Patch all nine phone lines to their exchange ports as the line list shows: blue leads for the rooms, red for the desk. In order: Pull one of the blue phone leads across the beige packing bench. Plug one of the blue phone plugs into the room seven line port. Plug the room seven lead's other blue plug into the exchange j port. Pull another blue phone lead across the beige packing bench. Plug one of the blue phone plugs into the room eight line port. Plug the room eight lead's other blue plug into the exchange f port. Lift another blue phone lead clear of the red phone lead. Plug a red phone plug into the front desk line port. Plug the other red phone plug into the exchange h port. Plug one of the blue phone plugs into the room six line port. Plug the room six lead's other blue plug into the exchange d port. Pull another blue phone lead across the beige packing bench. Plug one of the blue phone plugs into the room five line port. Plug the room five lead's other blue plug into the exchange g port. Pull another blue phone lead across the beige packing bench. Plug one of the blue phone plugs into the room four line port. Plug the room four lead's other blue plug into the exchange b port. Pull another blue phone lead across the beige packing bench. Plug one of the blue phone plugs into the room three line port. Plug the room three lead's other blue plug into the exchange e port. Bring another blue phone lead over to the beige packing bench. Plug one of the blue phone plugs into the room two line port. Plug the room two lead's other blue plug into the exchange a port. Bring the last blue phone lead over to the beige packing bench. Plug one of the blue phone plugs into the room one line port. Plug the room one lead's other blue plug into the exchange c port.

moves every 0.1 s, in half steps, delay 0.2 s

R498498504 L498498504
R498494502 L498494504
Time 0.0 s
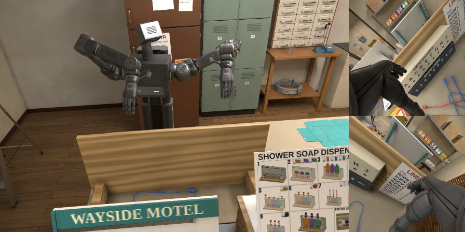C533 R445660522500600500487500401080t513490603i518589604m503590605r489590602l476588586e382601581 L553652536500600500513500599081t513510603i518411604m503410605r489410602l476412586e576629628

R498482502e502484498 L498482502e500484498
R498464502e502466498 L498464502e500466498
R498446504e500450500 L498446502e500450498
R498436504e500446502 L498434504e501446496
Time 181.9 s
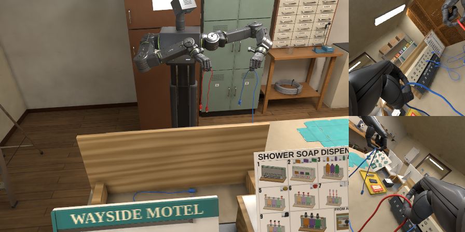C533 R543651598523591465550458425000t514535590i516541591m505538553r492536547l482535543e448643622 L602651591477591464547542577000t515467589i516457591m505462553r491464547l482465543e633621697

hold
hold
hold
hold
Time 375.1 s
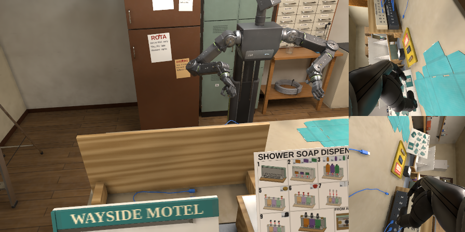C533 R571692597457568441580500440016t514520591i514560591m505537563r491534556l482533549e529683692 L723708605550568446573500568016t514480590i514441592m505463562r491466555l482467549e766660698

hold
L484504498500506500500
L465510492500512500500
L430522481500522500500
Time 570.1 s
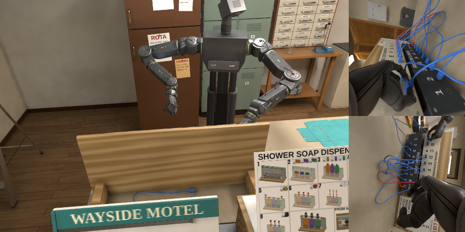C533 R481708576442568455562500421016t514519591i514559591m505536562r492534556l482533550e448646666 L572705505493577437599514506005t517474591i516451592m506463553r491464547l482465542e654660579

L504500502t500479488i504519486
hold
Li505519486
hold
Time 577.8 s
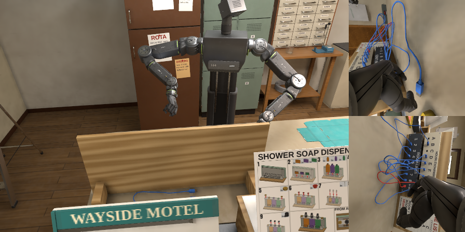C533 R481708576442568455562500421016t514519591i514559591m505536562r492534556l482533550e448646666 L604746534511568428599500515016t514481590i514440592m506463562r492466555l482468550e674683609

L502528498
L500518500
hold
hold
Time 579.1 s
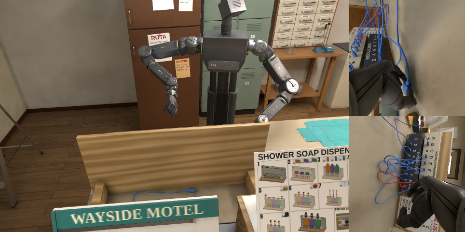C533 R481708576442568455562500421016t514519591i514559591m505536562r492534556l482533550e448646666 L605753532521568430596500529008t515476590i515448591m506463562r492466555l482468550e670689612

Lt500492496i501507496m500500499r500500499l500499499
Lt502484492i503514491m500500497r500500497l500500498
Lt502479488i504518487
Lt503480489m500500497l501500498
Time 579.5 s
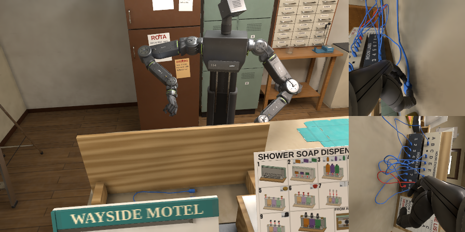C533 R481708576442568455562500421016t514519591i514559591m505536562r492534556l482533550e448646666 L605753532521568430596500529005t514475590i515450591m506463562r492466555l482467549e670689612

Lt503479488i504520486m500500497r500500498l501500498
Li504520486r500500498
Lm500500497r500500498l500500498
Lr500500498l500500498
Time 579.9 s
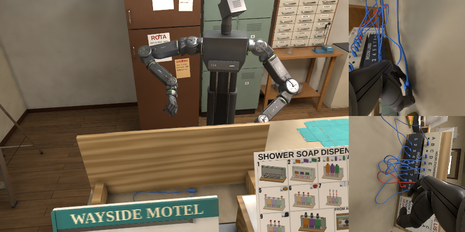C533 R481708576442568455562500421016t514519591i514559591m505536562r492534556l482533550e448646666 L605753532521568430596500529004t514473590i516450592m506463558r492466552l483467547e670689612

L502498502t504482490i504518487m500500498r500500498
L502488502t503483490i503517488m500500498r500500498l500499498
L502474500t503484491i503517489r500499498
L498444500i504516489m500499498
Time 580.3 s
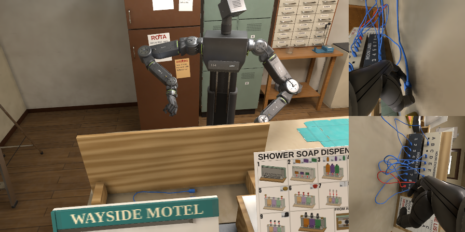C533 R481708576442568455562500421016t514519591i514559591m505536562r492534556l482533550e448646666 L605753532521569430596500529004t514473590i515450592m506463555r492466550l482467545e670689612

L492416497500502500500t503485492l500499499
L481388494500504500500i503516490r500499499
L469372490500506500500
L454362484500510500500
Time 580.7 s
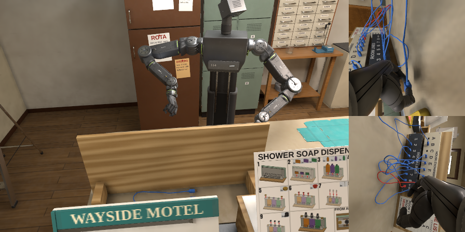C533 R481708576442568455562500421016t514519591i514559591m505536562r492534556l482533550e448646666 L604742532521568430596500528005t514473590i515450592m506462553r492465548l482466543e674682608

L440362480500512500500
L429366475500516500500t502485492i503515490r499499499l500499500
L419372472500518500500t503483490i504517488
L411380467500520500500t503480488i504519485
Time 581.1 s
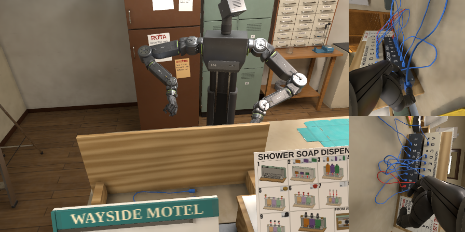C533 R481708576442568455562500421016t514519591i514559591m505536562r492534556l482533550e448646666 L596719529517568429597500523005t515473590i515450592m506462553r492465547l482465543e674673599

L406396462500520500500i504520485e438456430
L413444451500518502500t503478487i505521484e431470439
L431494439498516502500
L460526434
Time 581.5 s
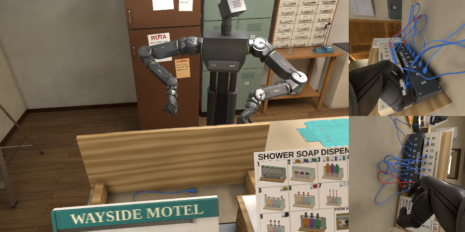C533 R481708576442568455562500421016t514519591i514559591m505536562r492534556l482533550e448646666 L580700522509568428599499512005t515473590i516450592m506462553r491464547l482464543e664666587

L484534437
L500528454
L504518468
L504510484500500500500
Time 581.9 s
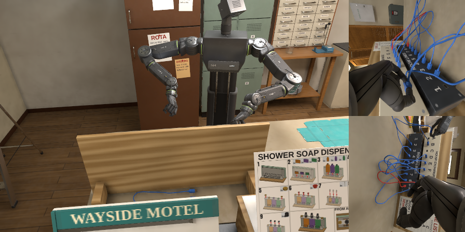C533 R481708575442568455562500421016t514519591i514559591m505536562r492534556l482533550e448646666 L573703511505568427600500506005t515473591i515450592m506462553r491464547l482464543e656665583

hold
hold
hold
hold
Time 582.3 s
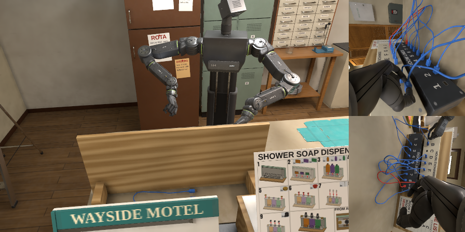C533 R481708576442568455562500421016t514519591i514559591m505536562r492534556l482533550e448646666 L573705508505568427600500506005t515473591i515450592m506462553r491464547l482464543e655665582

hold
hold
hold
hold
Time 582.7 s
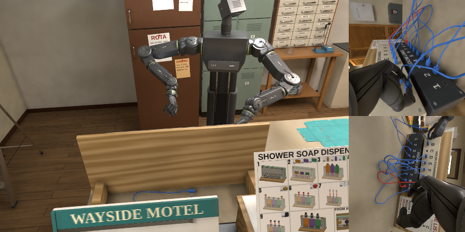C533 R481708576442568455562500421016t514519591i514559591m505536562r492534556l482533550e448646666 L573705508505568427600500506005t515473591i515450592m506462553r491464547l482464543e655665582

hold
hold
hold
hold
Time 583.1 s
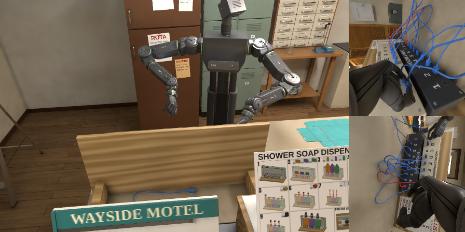C533 R481708576442568455562500421016t514519591i514559591m505536562r492534556l482533550e448646666 L573705508505568427600500506005t515473591i515450592m506462553r491464547l482464543e655665582

hold
hold
hold
hold
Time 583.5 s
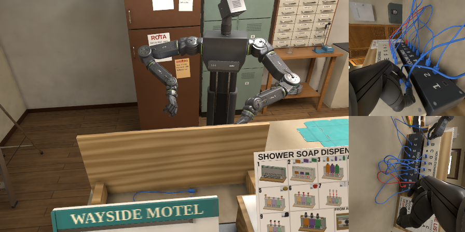C533 R481708576442568455562500421016t514519591i514559591m505536562r492534556l482533550e448646666 L573705508505568427600500506005t515473591i515450592m506462553r491464547l482464543e655665582

hold
L502498500498506500500
L502496498496510498500
L502496498497512496500
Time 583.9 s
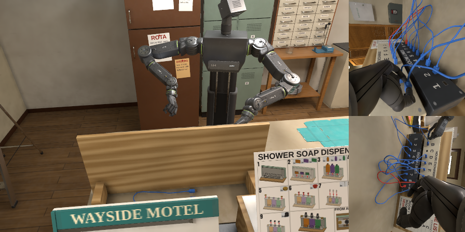C533 R481708576442568455562500421016t514519591i514559591m505536562r492534556l482533550e448646666 L573705508505568427600500506005t515473591i515450592m506462553r491464547l482464543e655665582

L502496498497512496500
L502496496
L502498496
L503498494
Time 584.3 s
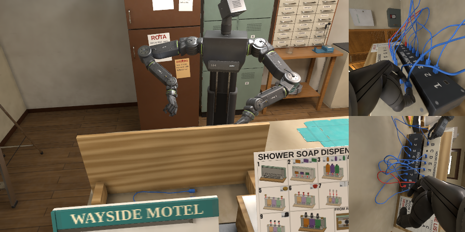C533 R481708576442568455562500421016t514519591i514559591m505536562r492534556l482533550e448646666 L573705507501566425600497499005t515473591i515450592m506462553r491464547l482464543e655663581

L503498494
L503498494
L501498494
L501500492
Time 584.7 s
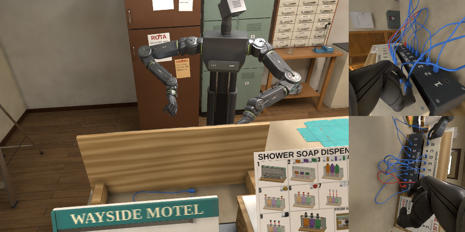C533 R481708576442568455562500421016t514519591i514559591m505536562r492534556l482533550e448646666 L573705506501566425600497498005t515473591i515450592m506462553r491464547l482464543e655662581

L502500488
L502500486
L502500502
hold
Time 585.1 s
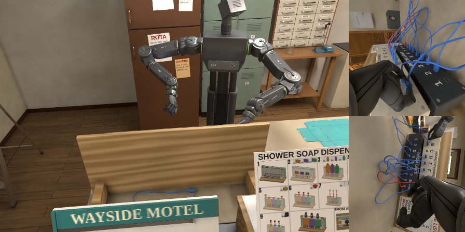C533 R481708576442568455562500421016t514519591i514559591m505536562r492534556l482533550e448646666 L573704505501566425600497498005t515473590i515450592m506462553r491464547l482464543e654662580

hold
L501498506
hold
hold
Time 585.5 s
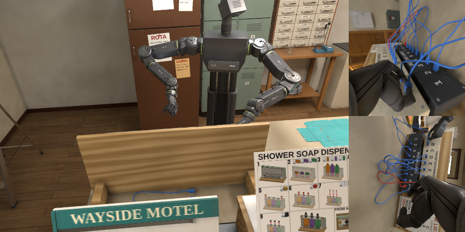C533 R481708575442568455562500421016t514519591i514559591m505536562r492534556l482533550e448646666 L573705505501566425600497498005t515473591i515450592m506462553r491464547l482464543e655662581

L499498504
L500498500
L500498498
L501498494
hold
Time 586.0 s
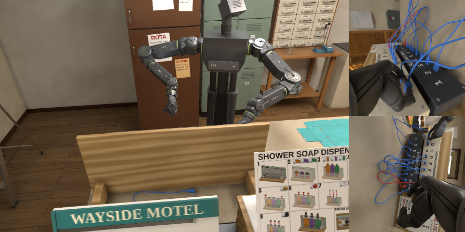C533 R481708576442568455562500421016t514519591i514559591m505536562r492534556l482533550e448646666 L573705505501566425600497498005t515473591i515450592m506462553r491464547l482464543e654662580

L501500494
hold
hold
L502500498t502482491i504518487
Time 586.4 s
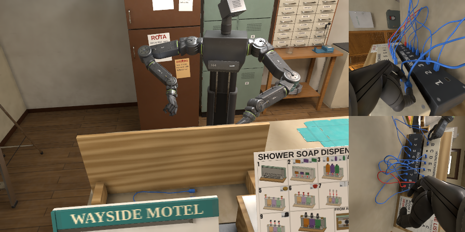C533 R481708576442568455562500421016t514519591i514559591m505536562r492534556l482533550e448646666 L573704505501566425600497498005t515473590i515450592m506462553r491464547l482464543e654662580

L502500500t501493497i502508496
L501502506t500501500i500499500
L500504514
L501504524t500502500i499498500
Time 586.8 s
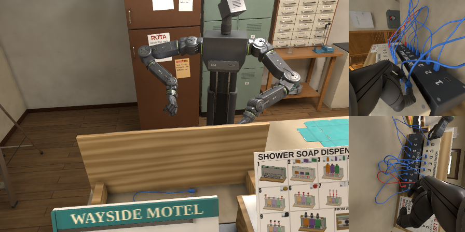C533 R481708576442568455562500421016t514519591i514559591m505536562r492534556l482533550e448646666 L573705505501566425600497498005t515474590i516450592m506462553r491464547l482464543e654662580

L500502530t500503500i499498500
L501502524t500503500i499497500
Lt500501500i500497500m500501503r500501502l500501502
Lt500499500i500498499m500500505r500501503
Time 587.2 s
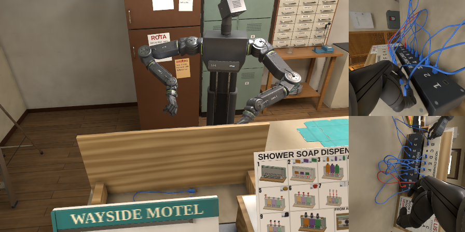C533 R481708576442568455562500421016t514519591i514559591m505536562r492534556l482533550e448646666 L573705508501566425600497498010t515477590i515447593m506462553r491464547l482464543e656664582

Lt500497500i501504499m500501509r501502508l501503507
Lt500495500i501506499l501502506
Lt499495500
Li500504500r500500502
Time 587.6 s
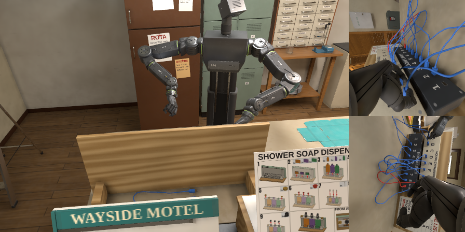C533 R481708575442568455562500421016t514519591i514559591m505536562r492534556l482533550e448646666 L573706509501566425600497498006t515475590i515449592m506463561r492466553l482467549e656664582

hold
Lt500499500
Lt500498500
Lt500500499i500502499
L502498500t501496497i501506497m500500499r500500498l500500499
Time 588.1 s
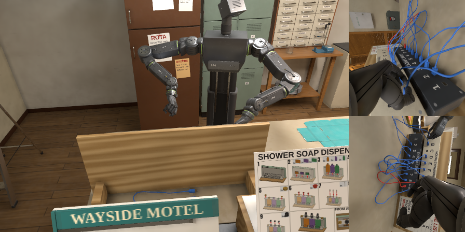C533 R481708576442568455562500421016t514519591i514559591m505536562r492534556l482533550e448646666 L573706509501566425600497498000t514470591i515453592m506463562r492466555l482467550e656664582

L503498494t500499500i500501500m499500500r499500500l501500500
L502498488t501496499i501503499m500500499r500500499l500500499
L502498482t501493498i501505498m500500497r500500498l500500498
L503498478t500493497l500500498
L505500476t499494498r500500498l501500498
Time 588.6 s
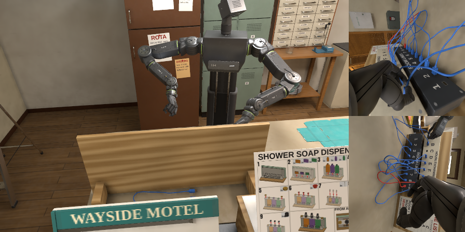C533 R481708576442568455562500421016t514519591i514559591m505536562r492534556l482533550e448646666 L573705508500566425600497498000t515470590i516454591m505463561r492466555l482467549e655663581

L505500474i500505498m500500497r500500498l501499498
Lt498495499r500500498
Lt498495498m500500497r500500498l500500498
Li501505498m500500497r500500498l500500498
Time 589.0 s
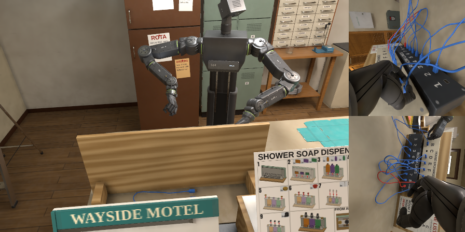C533 R481708576442568455562500421016t514519591i514559591m505536562r492534556l482533550e448646666 L573705505500567425600497498000t517469589i516454591m506463557r492466552l483467547e654662580

Lt498494498i501506497r500500498
Lm500500498r500500498l500500498
Lt498493498m500499499l500500499
R505498495501504494500 L505500493t498496499i501503499m500500501r500500501l500500501
R507496491502510486500 L504498499t497502500i499496500m500500505r500500503l500500503
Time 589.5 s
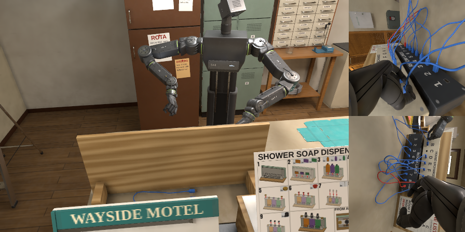C533 R481707576442568455562500421016t514519591i514559591m505536562r492534556l482533550e448646666 L573705505500566425600497498000t517469589i516454591m506463554r492466549l482467544e654662580

R512494485503520474500 L503494504t497506502i499492501m500501508r500500506l500501505
R516490484505530462500 L504484515t497507502i498491501m500500507
R520488482506536454500 L508466533t497508502i499492501m500500502l500500503
R520486482507540448500 L522452551500496500500t497506501i499497500m500500502r500500502
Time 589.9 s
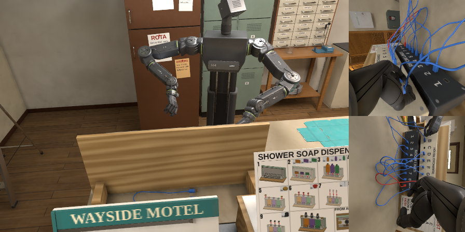C533 R483707574448576462553494415016t514519591i514559591m505536562r492534556l482533550e449647664 L573705506501566425600497498005t516473590i515448591m506464561r492467554l482468548e655663581

R521486480507540446500 L554448567500486500500t499501500
R521486480507540446500 L589454574500478502500t500503500i500497500
R523486479507540446500 L615464575502470502500
R521488478509540449500 L628476573502468502500
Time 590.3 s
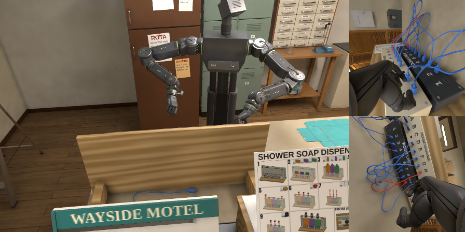C533 R487706571467591476528485405016t514519591i514559591m505536562r492534556l482533550e449647660 L580697516505566425600497505011t514477591i514444591m506464562r492467555l482467550e665662586

R521488478507540448500 L632492573502466502500
R517490480507542446500 L630510573502466502500
R518490482507542446500 L628530573502468502500
R516490482507540446500 L624546570502468500500
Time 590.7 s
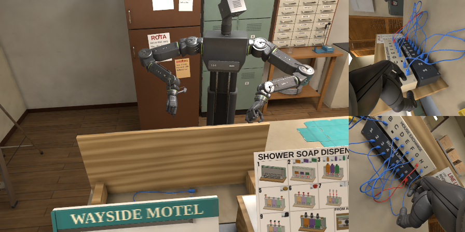C533 R491704567493599485499485401016t514519591i514559591m505536562r492534556l482533550e450648656 L603694528518567428597499524015t514480591i514441591m506464563r492467555l482467550e683659600

R516492482507540448500e504502482 L616556567502470500500
R516494482506536452500 L607558562502472500500
R514494486505530462500 L585548549502478500500
R509494491503520474500 L560536534500484500500
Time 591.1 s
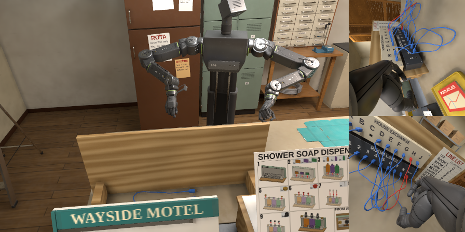C533 R495703564521597488472494404016t514519591i514559591m505536562r492534556l482533550e450649654 L623703540530568433591500541015t514480591i514441591m506464563r492467555l482467550e694654614

R504496497502512486500 L532520520
hold
hold
hold
